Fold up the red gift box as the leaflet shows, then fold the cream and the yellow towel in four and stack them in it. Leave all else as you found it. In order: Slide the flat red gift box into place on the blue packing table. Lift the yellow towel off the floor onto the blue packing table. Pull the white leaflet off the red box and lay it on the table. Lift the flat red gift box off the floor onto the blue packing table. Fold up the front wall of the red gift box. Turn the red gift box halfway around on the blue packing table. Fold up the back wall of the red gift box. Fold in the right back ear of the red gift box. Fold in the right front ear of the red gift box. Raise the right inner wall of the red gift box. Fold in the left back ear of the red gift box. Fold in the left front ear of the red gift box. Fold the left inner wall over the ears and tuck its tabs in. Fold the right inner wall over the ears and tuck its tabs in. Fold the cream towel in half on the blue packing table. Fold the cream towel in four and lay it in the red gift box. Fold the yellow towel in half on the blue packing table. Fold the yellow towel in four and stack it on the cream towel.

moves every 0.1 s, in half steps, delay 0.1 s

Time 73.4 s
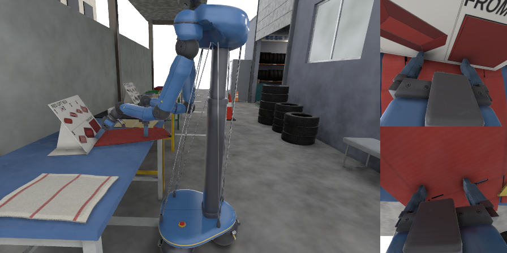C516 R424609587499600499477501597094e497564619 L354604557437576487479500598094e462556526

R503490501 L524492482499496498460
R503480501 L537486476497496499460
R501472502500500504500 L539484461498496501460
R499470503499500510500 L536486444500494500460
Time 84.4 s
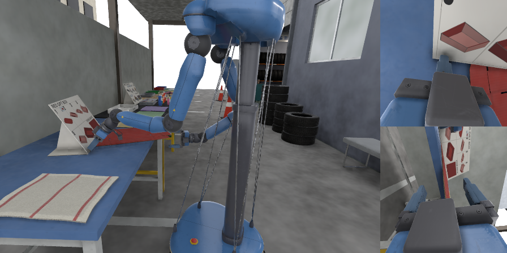C516 R466609566402500479500400500094e583555575 L368605501437577488481500598000e481560484

R487498506500498500460
R481500507500500500460
R475500509
R468500513500500500500
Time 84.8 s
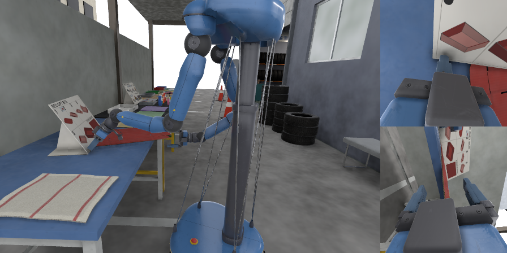C516 R462609567402500479500400500084e580557573 L368605501437577488481500598000e481560484

R464500514500500500460
R467500511500500500460
R471500511
R479500508
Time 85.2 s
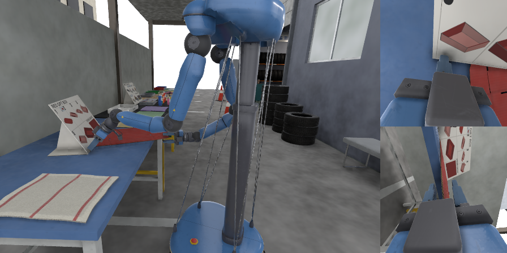C516 R455609570402500478500400500030e574559571 L368605501437577488481500598000e481560484

R485500507
hold
R498498501
hold
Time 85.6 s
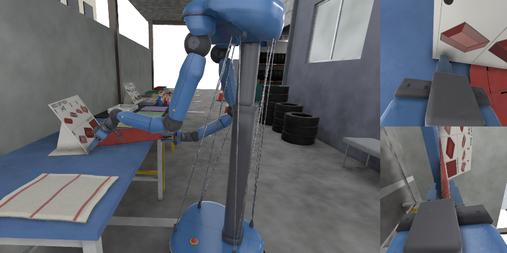C516 R453609571402500478500400500030e572560571 L368605501437577488481500598000e481560484

hold
R500500500500500500470
hold
hold
hold
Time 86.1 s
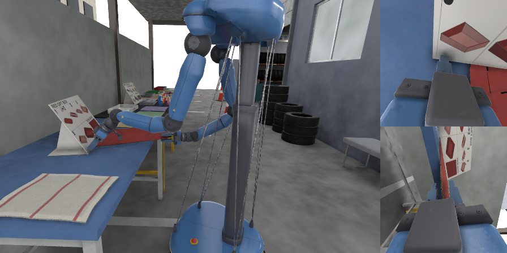C516 R453609571402500478500400500015e572560571 L368605501437577488481500598000e481560484

hold
hold
hold
hold
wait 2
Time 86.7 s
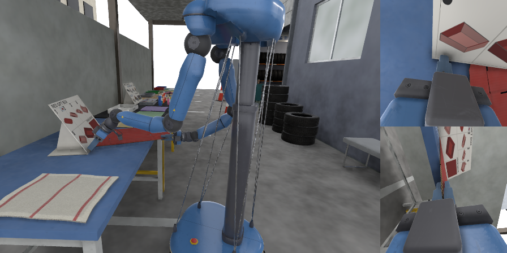C516 R453609571402500478500400500007e572560571 L368605501437577488481500598000e481560484

hold
hold
hold
hold
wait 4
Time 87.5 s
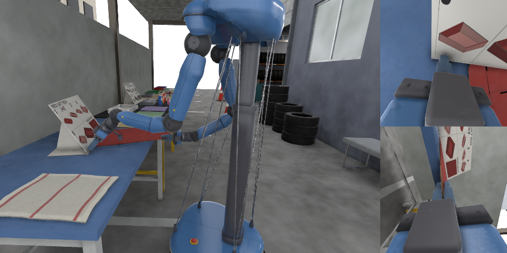C516 R453609571402500478500400500007e572560571 L368605501437577488481500598000e481560484

hold
hold
hold
hold
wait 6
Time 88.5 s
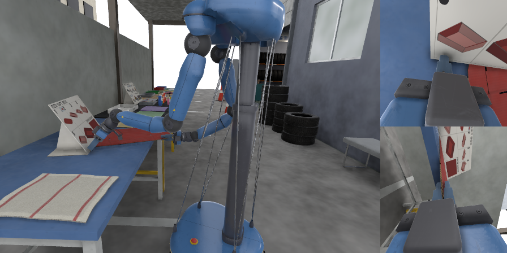C516 R453609571402500478500400500007e572560571 L368605501437577488481500598000e481560484

hold
hold
hold
hold
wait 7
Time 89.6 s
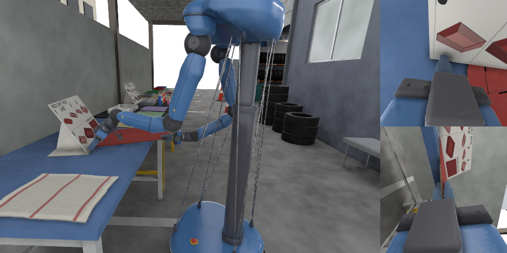C516 R453609571402500478500400500007e572560571 L368605501437577488481500598000e481560484

hold
hold
hold
hold
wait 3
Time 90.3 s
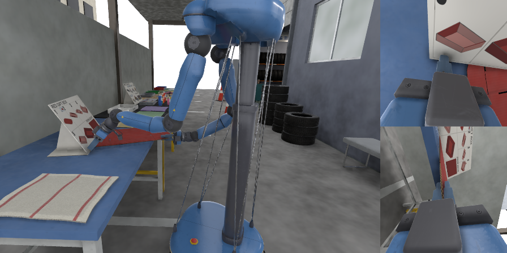C516 R453609571402500478500400500007e572560571 L368605501437577488481500598000e481560484

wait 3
L497500499
L494500499
L493498497
L493498497
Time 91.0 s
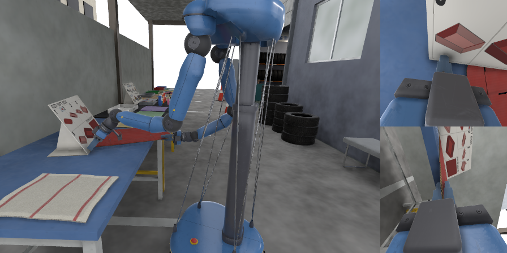C516 R453609571402500478500400500007e572560571 L368605501437577488481500598000e481560484

L493500497
L493500497
L492502495
L491502496
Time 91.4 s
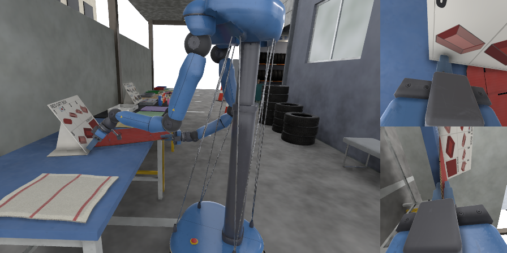C516 R453609571402500478500400500007e572560571 L367604501437577488481500598000e480560484

L490502495
L490502495
L490502495
L489502493
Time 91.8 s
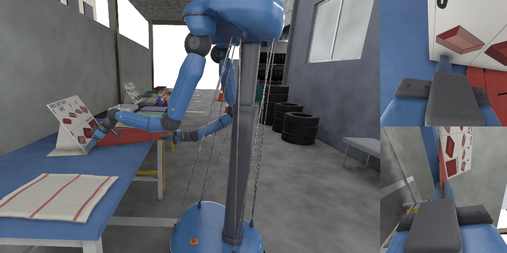C516 R452609571402500478500400500007e572560572 L366604500437577488481500598000e479560484

L489504493
L489504493
L487504491
L486504492
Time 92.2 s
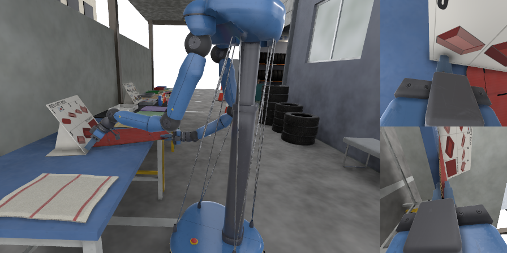C516 R452609571402500478500400500007e571560572 L365604500437577488481499598000e478559484

L485504491498498501500
L485504491
R508502502 L486504490
L486504490
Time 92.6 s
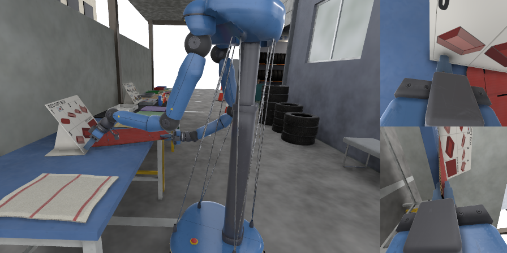C516 R452609571402500478500400500007e571560572 L364604500437577488481500598000e477559484

L486504490
L485504491
L485506491
L485506491
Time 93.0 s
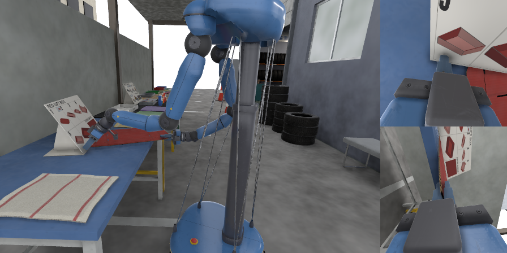C516 R452609571402500478500400500007e571560572 L362604499437577488481500598000e476558484

L484506489
L484506489
L484506489
L484506489
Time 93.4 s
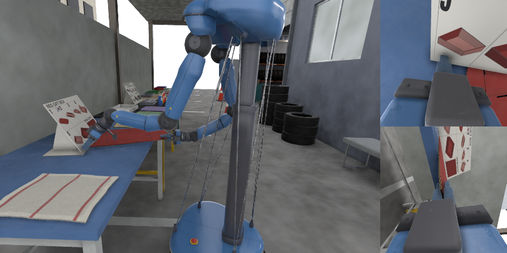C516 R452609571402500479500400500007e571560572 L361604499437577488481500598000e475558484

hold
L489506490
hold
hold
hold
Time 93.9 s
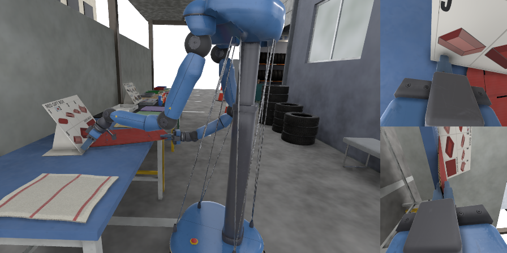C516 R452609571402500479500400500006e571560572 L361604499437577488481500598000e474558484

hold
R497500499
R497500499
hold
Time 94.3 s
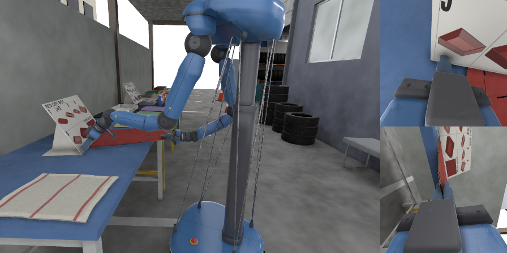C516 R452609571402500479500400500006e571560572 L360604498437576488481500598000e474558484

hold
R500500500
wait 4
R500500500
hold
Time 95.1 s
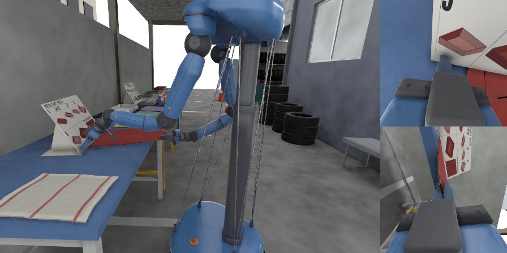C516 R451609570402500478500400500006e571560572 L360604498437576488481500598000e474558484

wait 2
R500500500500500500533 L501506502
L504506502
L507506503
L507504503
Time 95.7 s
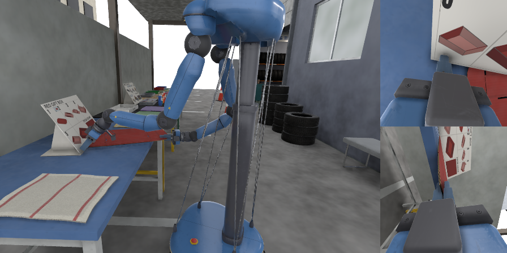C516 R451609570402500478500400500008e571560572 L360605498437577487480500598000e474558484

L507502503
L507502503
hold
hold
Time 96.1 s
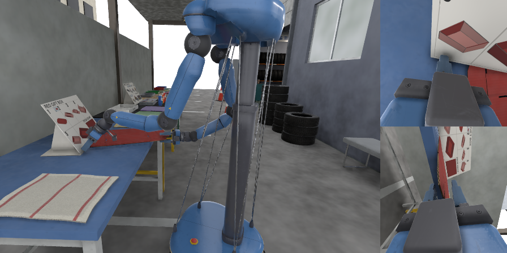C516 R451609570402500478500400500039e571560572 L361605499437577487480500598000e475558484

hold
hold
L500498500
R502498499
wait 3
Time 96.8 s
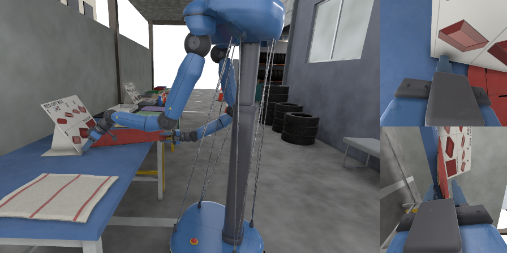C516 R451609570402500478500400500039e571560572 L361605499437577487480500598000e475558484

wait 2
R509502499501498502480
R518502498501496502500
R520502494500492500500
R515500490500490500500
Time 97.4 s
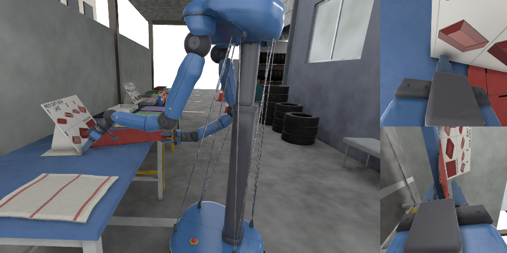C516 R454609570403500475500400499026e572560570 L361605499437577487480500598000e475558484

R512502490500490500500
R512502490500490500500
R511502491498492501500
R507500493498494501500
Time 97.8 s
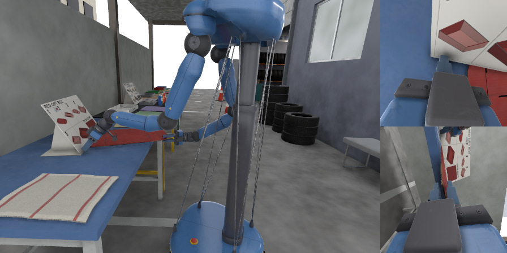C516 R457610568405499468501400500019e572559569 L361605499437577487480500598000e475558484

R502500496500496500500
hold
hold
hold
R501500502500500500480
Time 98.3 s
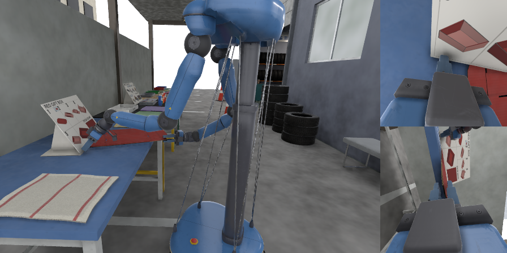C516 R457610567406499467501400500019e572560568 L361605499437577487480500598000e475558484

hold
hold
hold
hold
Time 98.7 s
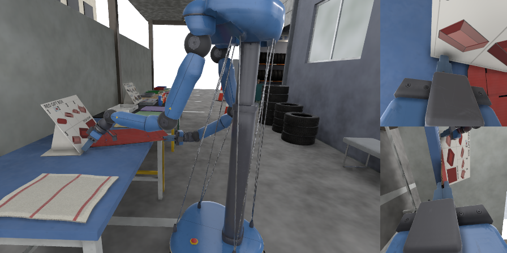C516 R457610567406499467501400500003e572560568 L361605499437577487480500598000e475558484

hold
hold
hold
hold
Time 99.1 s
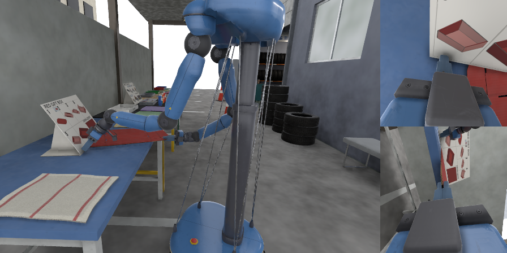C516 R457610567406499467501400500003e572560568 L361605499437577487480500598000e475558484

hold
hold
hold
L497500499
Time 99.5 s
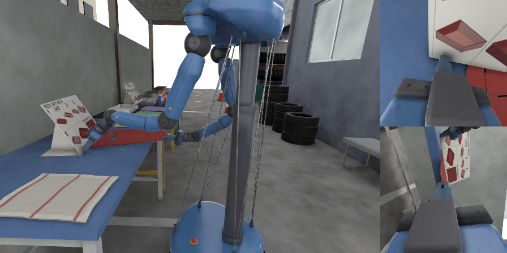C516 R457610567406499467501400500003e571560568 L361605499437577487480500598000e475558484

L496500498
L496500498
L496500498
L494500499
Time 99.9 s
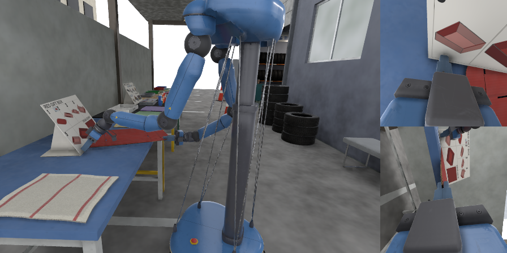C516 R457610567406499467501400500003e572560568 L361605498437577487480500598000e475558484

L493500497
L493502497
L493502497
L492502495
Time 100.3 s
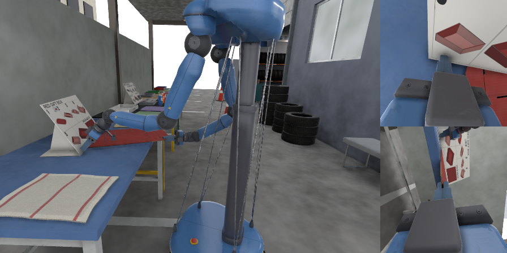C516 R457609567406499467501400500003e571560568 L360605498437577487480500598000e474558484

L492504495
L492504495
R503500501 L491504496
L490504495
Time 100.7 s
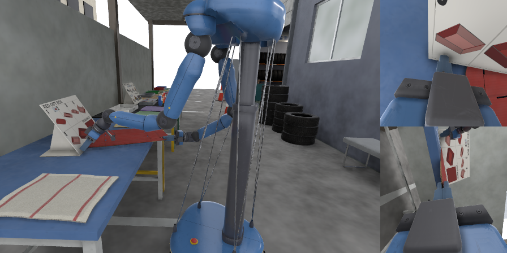C516 R457609567406499467501400500003e572560568 L359605498437577488481500598000e473557484

L490504495
L489504493
hold
L489504493
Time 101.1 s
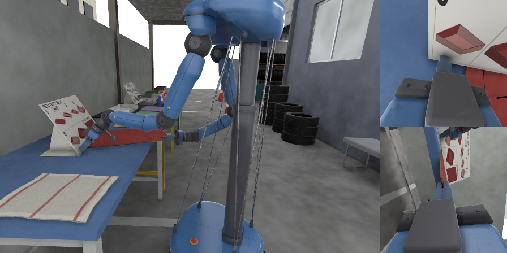C516 R457609567406499467501400500003e572560569 L359605498437577488481500598000e473557484

L489504493
L487504491
hold
L487504491
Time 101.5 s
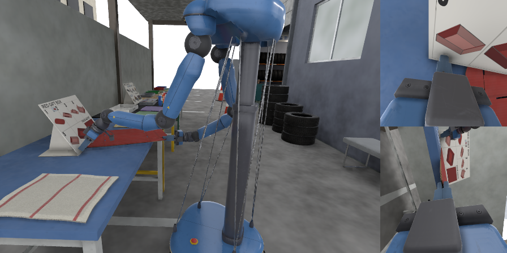C516 R457609567406499466501400500003e571560569 L358605498437577488481500598000e472557485

L487504491
L487504491
L489504490
hold
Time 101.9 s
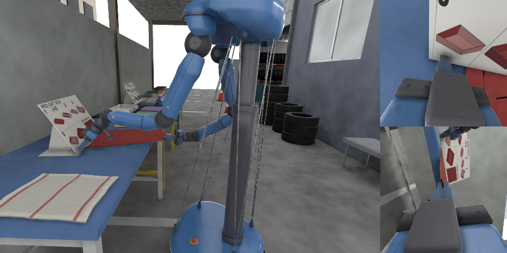C516 R457609567406499467501400500003e571560569 L357605497437577488481500598000e471557484

hold
hold
hold
hold
hold
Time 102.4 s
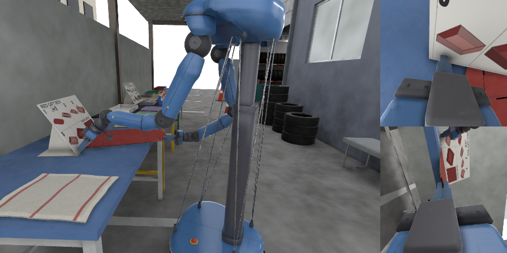C516 R457609567406499467501400500003e571560569 L357605497437577488481500598000e471556484

R499500498500500500500
hold
hold
R501500502
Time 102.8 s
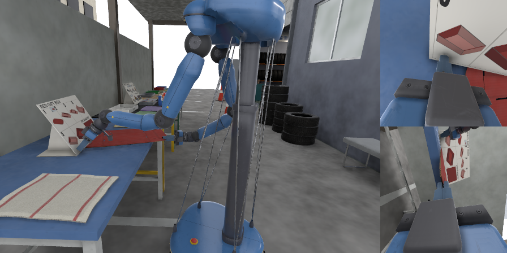C516 R456609567406499467501400500003e571560569 L356605497437576488481500598000e471556484

R500500500
hold
hold
hold
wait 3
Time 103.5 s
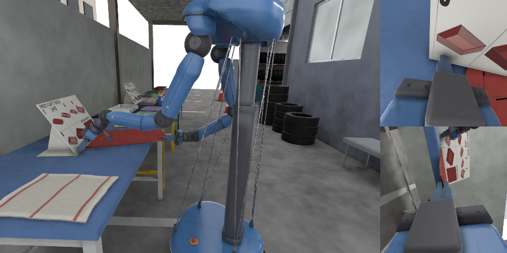C516 R456609567406499467501400500003e571560569 L356605496437576487480500598000e471556484

hold
R500500500500500500540 L503504501
R500500500500500500540 L505504504
R500500500500500500540 L508502505
R501500502500500500540 L508500502
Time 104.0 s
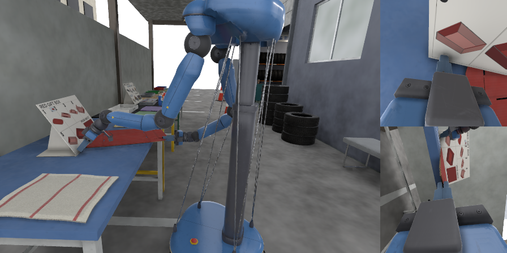C516 R456609567406499467501400500012e571560569 L357605497437577487480500598000e472557485

R511498510500500500540 L506498501
R523498518502500499540
R526496519502500499540
R522496517500500500540
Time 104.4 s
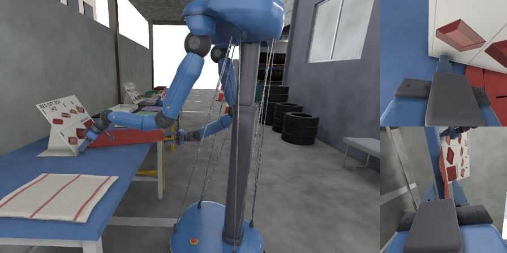C516 R460609570406500467500400500043e572559564 L358605497437577487480500598000e472557485

R520496516500500500540
R520498516500500500540
R513498509500500500527 L500500500
hold
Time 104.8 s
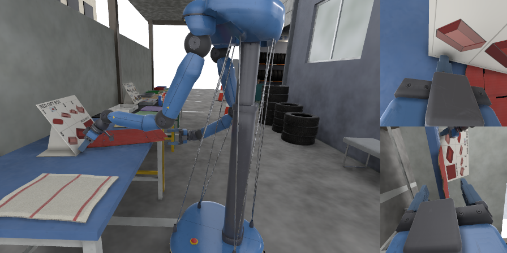C516 R464609573406500467500400500094e572558559 L358605497437577487480500598000e472557485

hold
R500500500
hold
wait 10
R501498502503504501500
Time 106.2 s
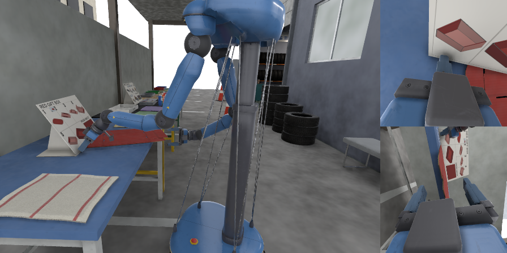C516 R464609573406500467500400500093e572558559 L358605497437577487480500598000e472557484

R500498504506508501500
R499496506507512500500
R500496507511516498500
R501494509515518498500
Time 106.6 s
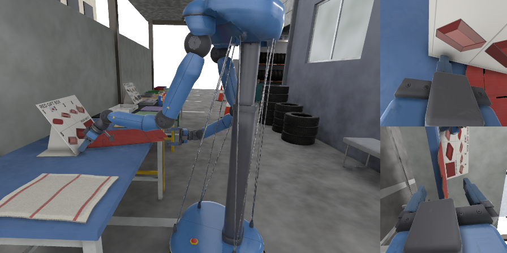C516 R464608573404501473500400495093e576557560 L358605497437577487480500598000e472557484

R500492512517520497500
R502492511516518492500
R501494509514516489500
R501494509513514487500
